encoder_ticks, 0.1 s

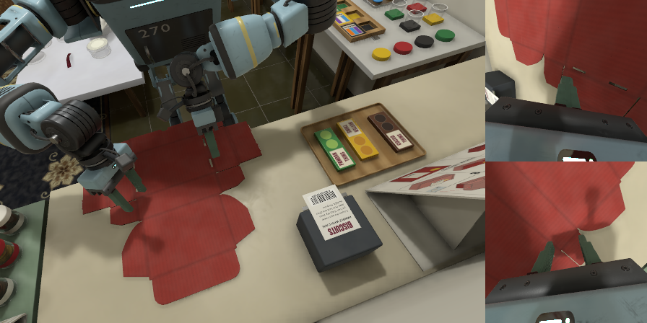R joints 114 46 -85 103 72 -77 0, 584 -212 47, 30 8 -95, 82 -54 21, 48. L joints 124 14 -102 106 58 -82 7, 531 1 46, 50 0 -86, -86 1 -50, 0. Torso joints 328. Base. Camera 913 -13 568, -53 11 -84, 33 94 -8
3348,2572,1079,3221,2867,1176,2048,48,3464,2204,892,3254,2712,1119,2130,0,328,0,0,2048

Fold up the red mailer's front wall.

3339,2557,1092,3209,2944,1158,2065,85,3469,2176,899,3333,2720,1061,2217,0,327,0,0,2048
